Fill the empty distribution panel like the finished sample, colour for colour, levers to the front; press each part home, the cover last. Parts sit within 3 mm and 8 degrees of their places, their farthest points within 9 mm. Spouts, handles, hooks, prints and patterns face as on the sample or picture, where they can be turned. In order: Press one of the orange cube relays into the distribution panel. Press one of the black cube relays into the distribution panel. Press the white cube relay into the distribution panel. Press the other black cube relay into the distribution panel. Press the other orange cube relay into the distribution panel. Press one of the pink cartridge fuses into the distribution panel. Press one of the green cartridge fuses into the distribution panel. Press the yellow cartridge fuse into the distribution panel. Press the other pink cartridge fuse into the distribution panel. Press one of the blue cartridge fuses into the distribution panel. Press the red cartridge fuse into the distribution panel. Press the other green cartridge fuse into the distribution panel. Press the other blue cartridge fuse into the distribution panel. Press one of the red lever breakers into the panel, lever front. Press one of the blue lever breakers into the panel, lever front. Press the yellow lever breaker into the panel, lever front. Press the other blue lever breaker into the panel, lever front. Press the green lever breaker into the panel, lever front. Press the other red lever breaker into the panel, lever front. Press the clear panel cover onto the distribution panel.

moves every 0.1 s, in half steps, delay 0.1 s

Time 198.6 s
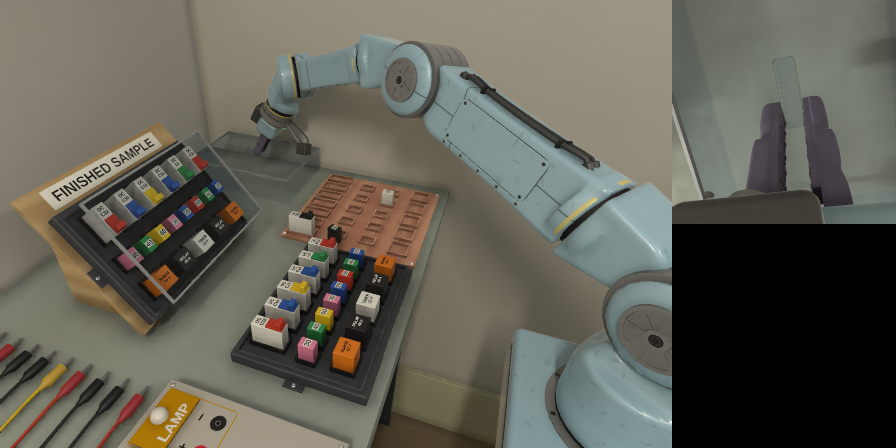C535 R459609471454587518537501593011e534545401

hold
R499496498
R498486487500506500500
R496472473500514500500
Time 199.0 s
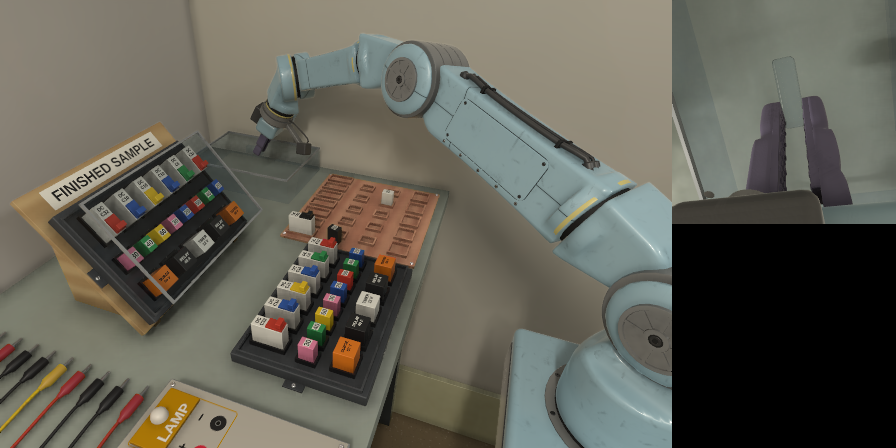C535 R459609470455587518538501592011e534543401

R501462463501520502500
R511462459501524502500
R525462454500528500500
R533458446500532500500
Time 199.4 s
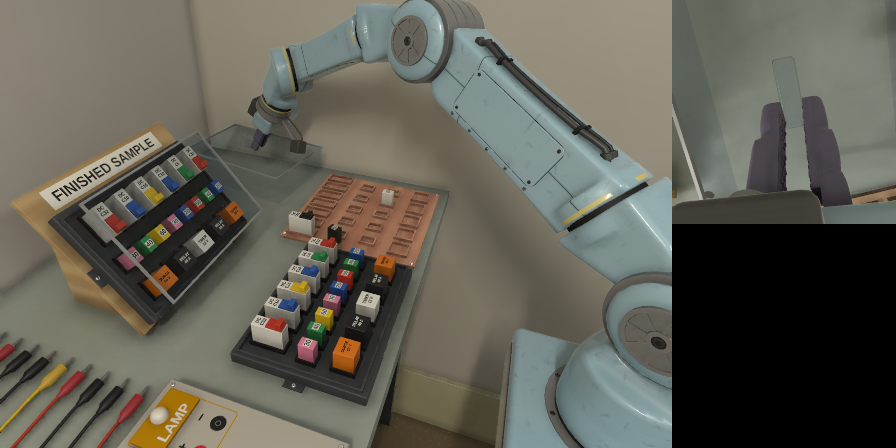C535 R461601461458587527555501584011e534526392

R547458437500534500500
R557458430500536500500
R564462423500534500500
R568468418499530498500
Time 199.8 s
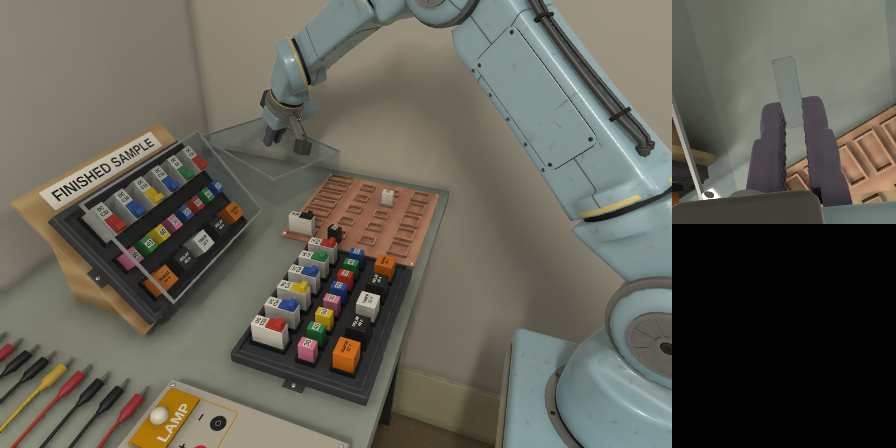C535 R473592446466587537575501566011e536505374

R567474413499526498500
R566478409499520498500
R562484407499516498500
R559488405500516500500
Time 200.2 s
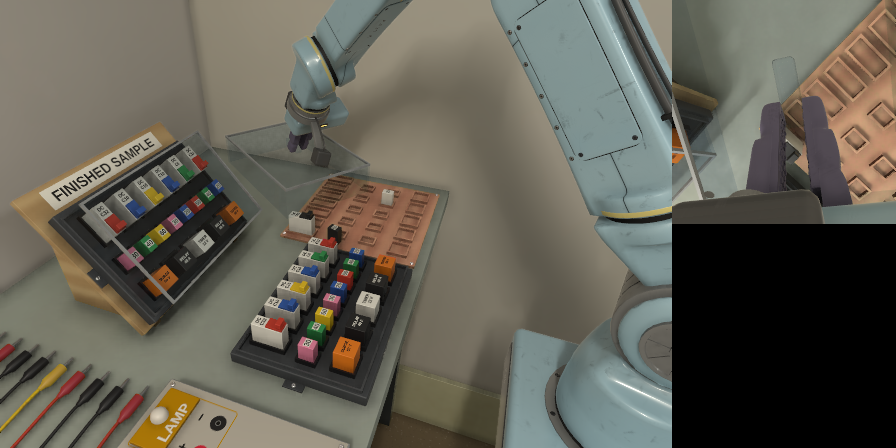C535 R487587427473587542585501553011e540492355

R547490405502518499500
R537490412501520497500e507474413
R526492417499524498500e503480418
R517492428500526500500e496490426
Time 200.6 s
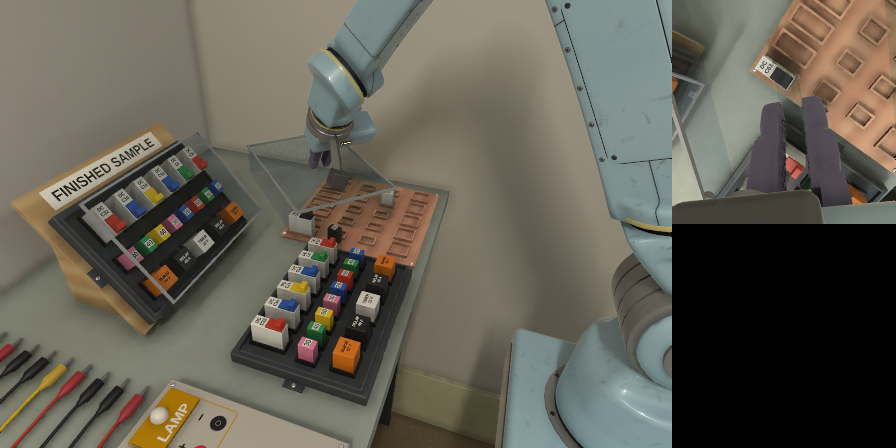C535 R496585408480587546592500539011e542485336

R507494435502528499500e491496429
R504496432502532499500e488500429
R506496426502536499500e488502426
R504500425502538499500e488508426
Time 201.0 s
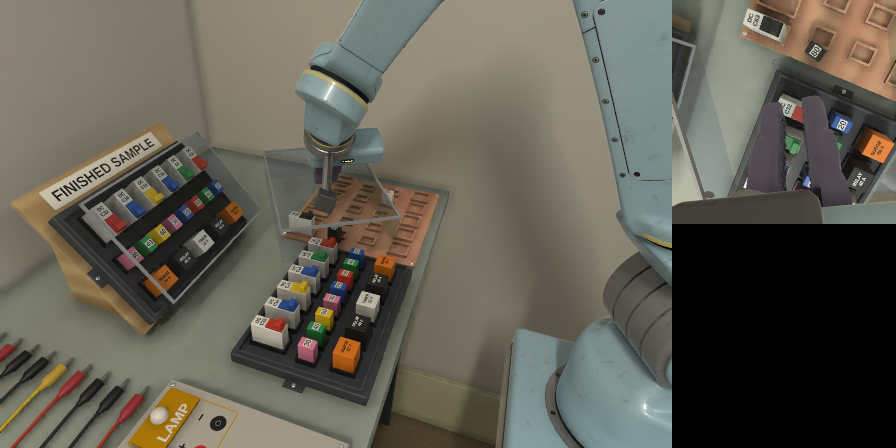C535 R498584393492587549599500515011e540484320

R504502425500538500500e488512429
R504506427500536500500e488514433
R504506432500532500500e490514442
R503508440501528497500e490514449
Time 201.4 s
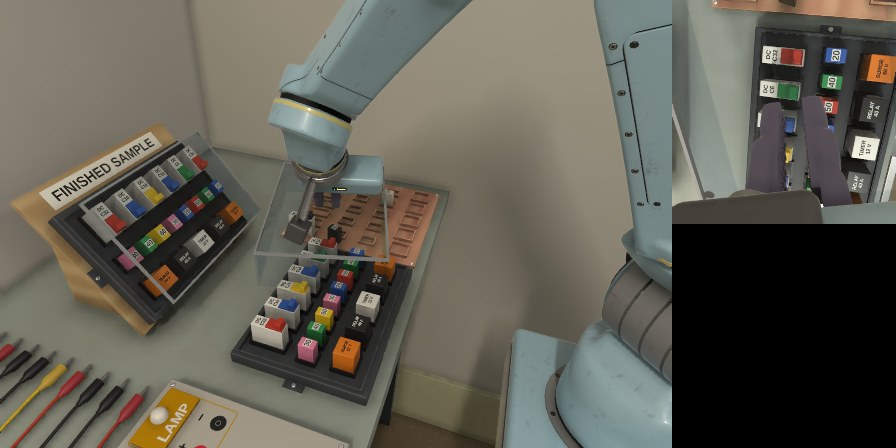C535 R500585377506586550599501488011e538487306

R503508447502524499500
R503512452500522500500
R506514455500520500500
R502512464500518500500
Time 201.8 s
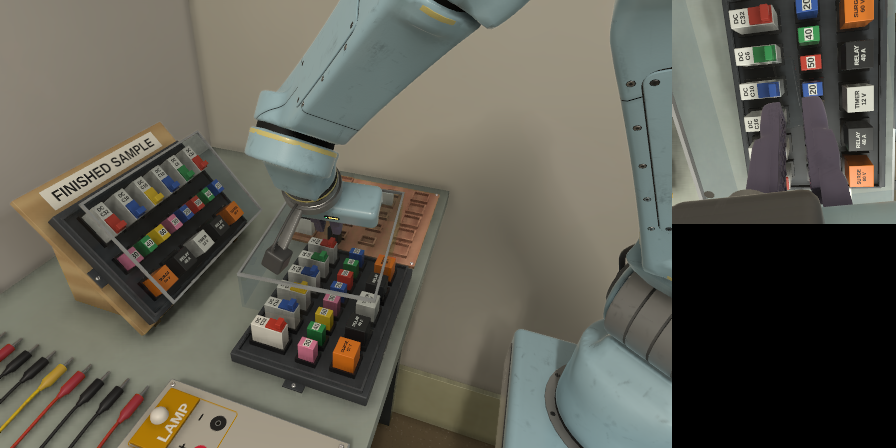C535 R501587367515586548596500470011e536490298

R502510474500512500500
R501506487500506500500
hold
R499498498
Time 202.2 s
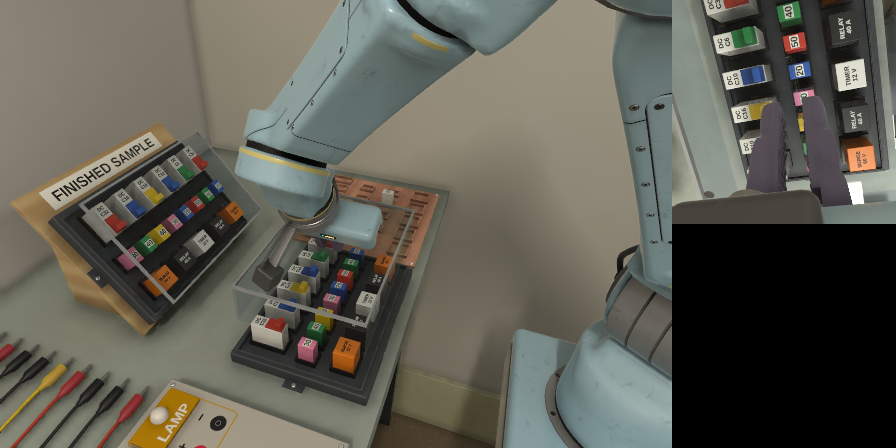C535 R501589363518586548594500465011e535491295

hold
R500500500
R499512498499500498500
R497524495497500499500
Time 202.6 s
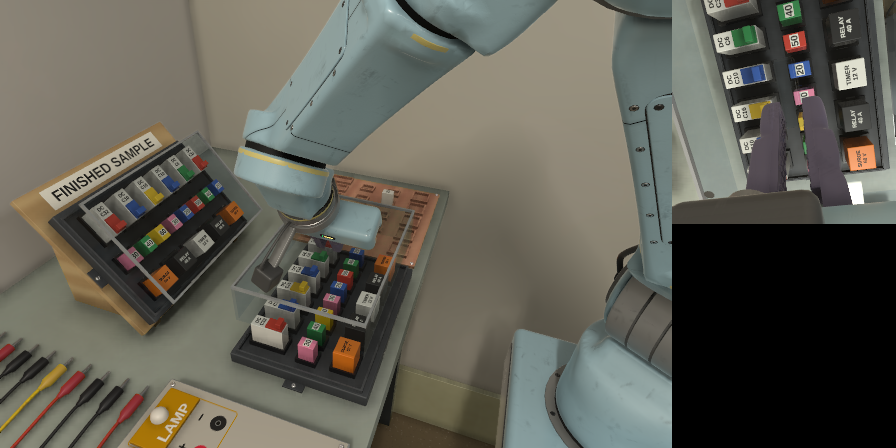C535 R501590363518586547594500465011e534491295

R497536495
R498542497
R500536500
R500526500
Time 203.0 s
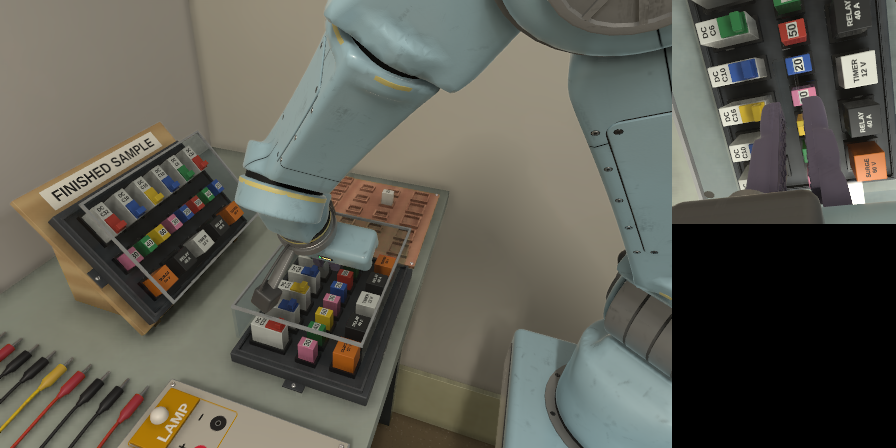C535 R500598362518587547594500465011e528495295

R502514499
R500504500
hold
hold
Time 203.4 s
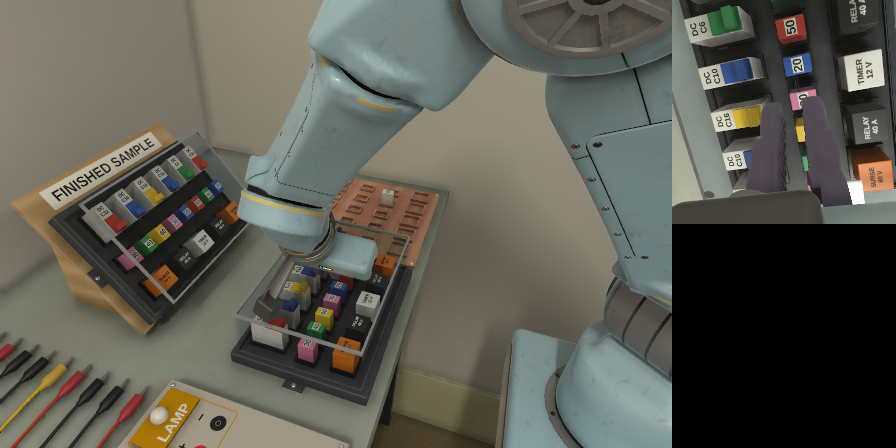C535 R500600363518587546594500465011e527497295

R499502498
R500506500
R500510500
R500512500
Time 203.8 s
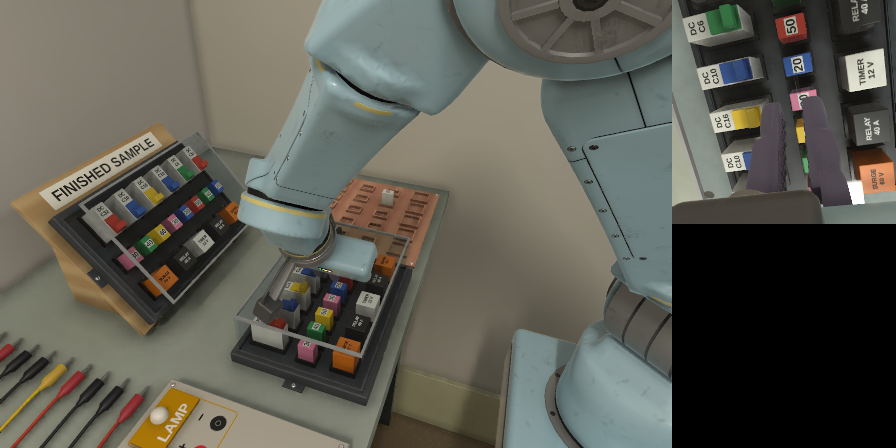C535 R500602363518587546594500465011e526497295

R500514500
R500514500
R499518498
R500528500
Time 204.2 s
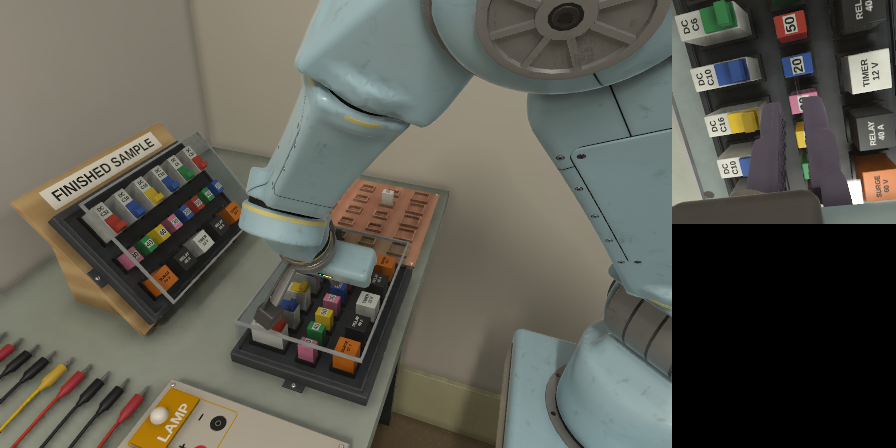C535 R500603363518587547594500465011e524499295

R500534500
R499538498
hold
R500532500
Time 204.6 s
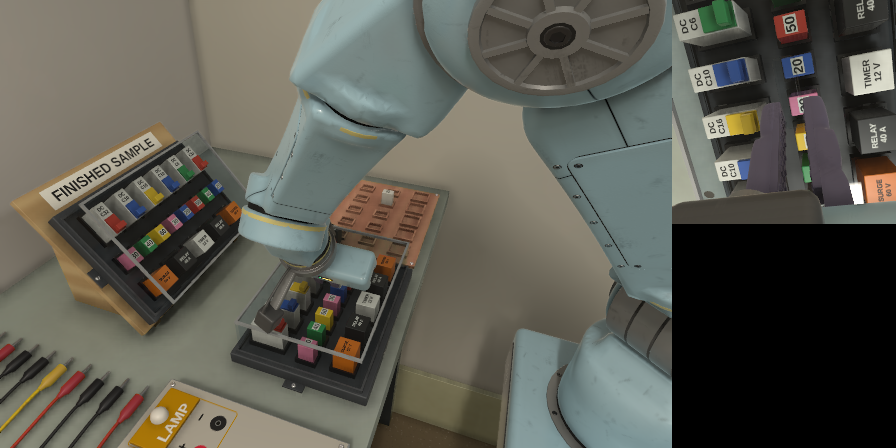C535 R500604363518586548594500465011e523500294

R496500501500500500500
hold
hold
hold
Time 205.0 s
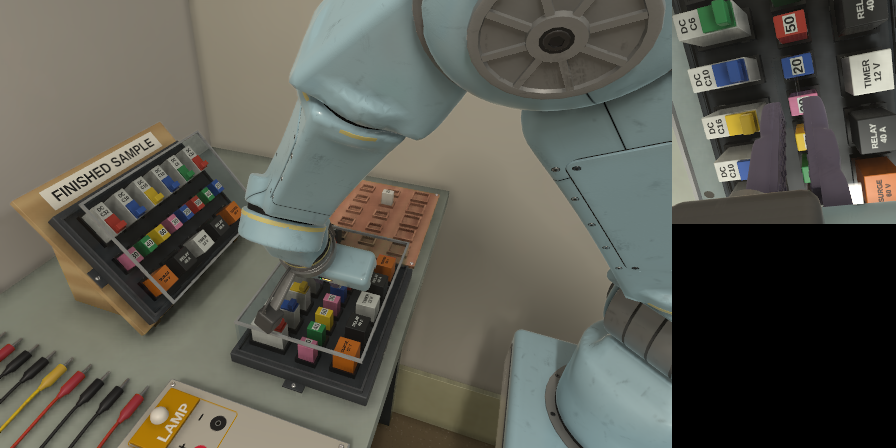C535 R500604363518586548594500465011e523500294

hold
R496498501
R496496501
R496494501
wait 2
R496498501500500500512
R494496499500500500520
R490482492
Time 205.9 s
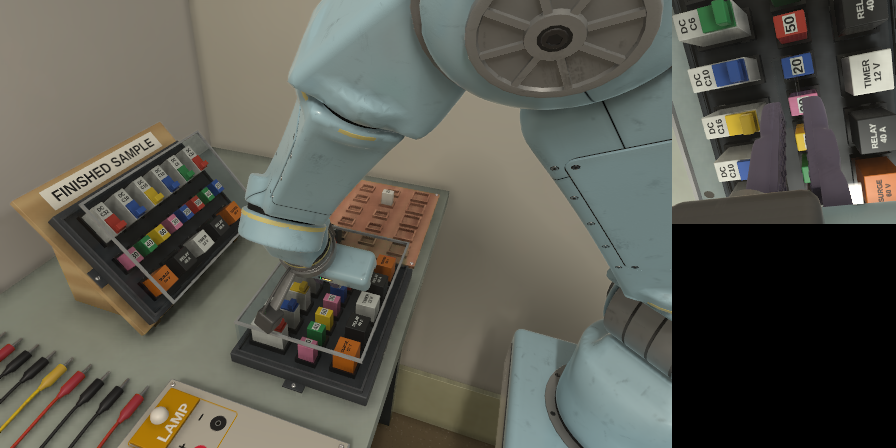C535 R500604363518586548594500465016e523500294

R489462483500500500519
R496436476
R505416475
R515416483
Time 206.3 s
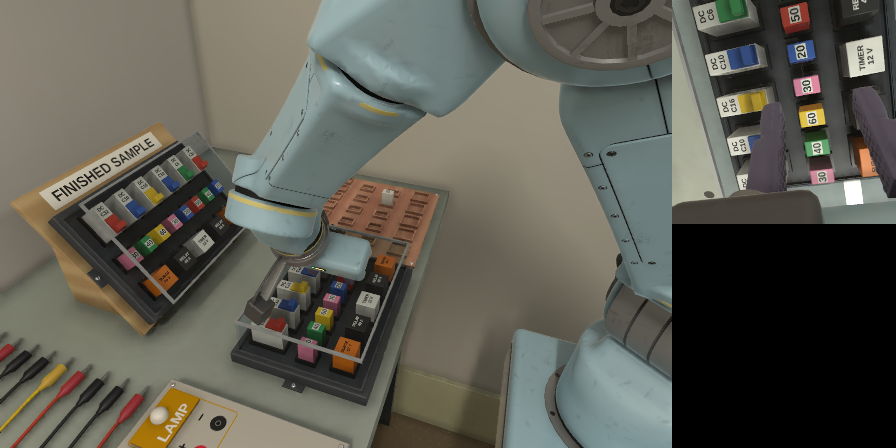C535 R499593359518586548594500465040e534493291

R518428490
R514448495
R511466498
R504482499
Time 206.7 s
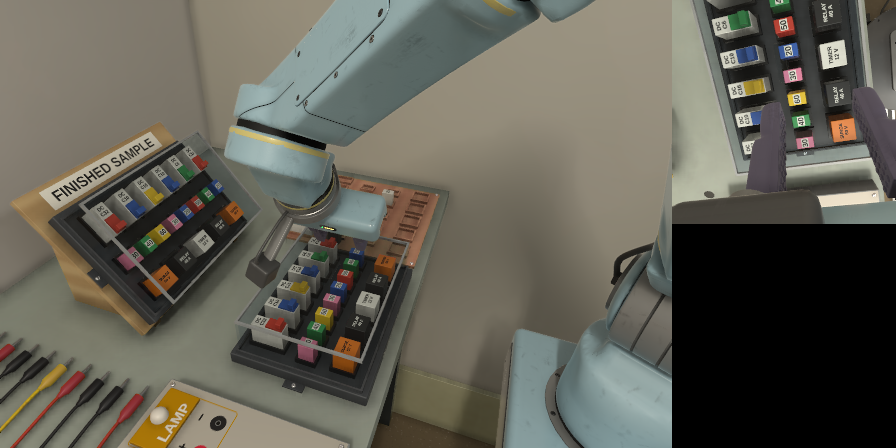C535 R501580356518586548594500465040e545486292

hold
hold
hold
hold
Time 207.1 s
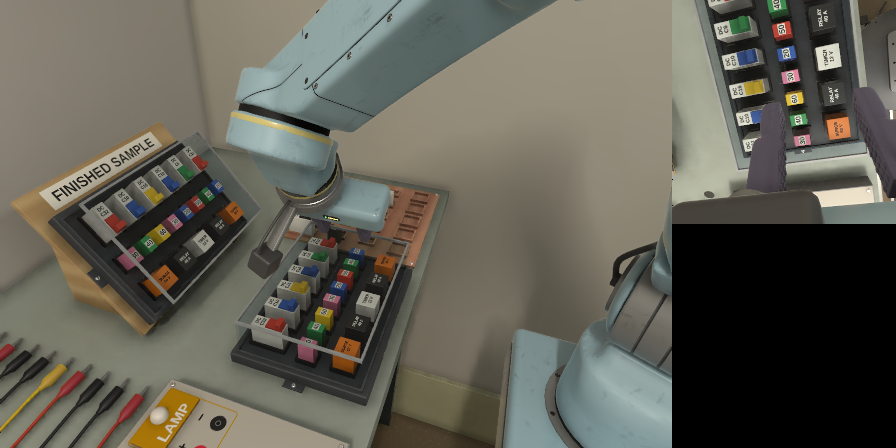C535 R502578356518586548594500465040e545486292

hold
hold
hold
hold
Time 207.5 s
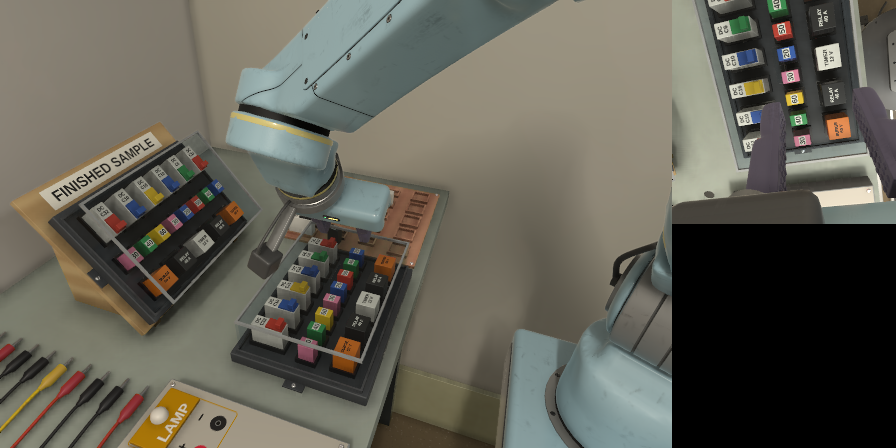C535 R502578356518586548594500465040e545486292

hold
hold
hold
hold
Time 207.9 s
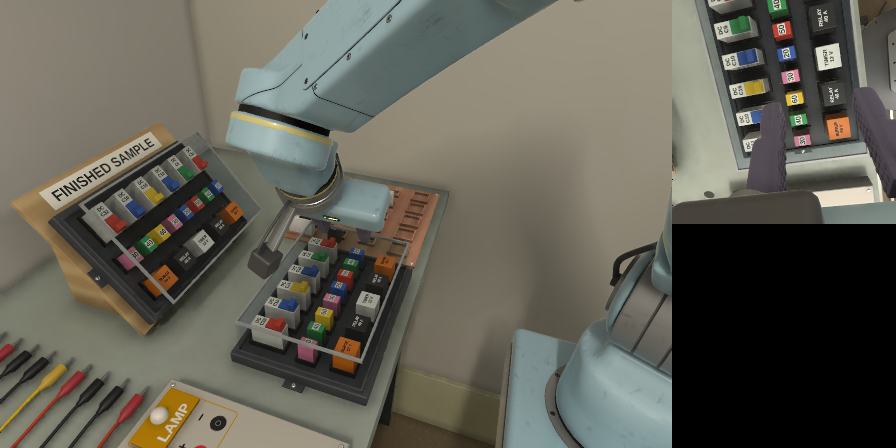C535 R502578356518586548594500465040e545486292

done
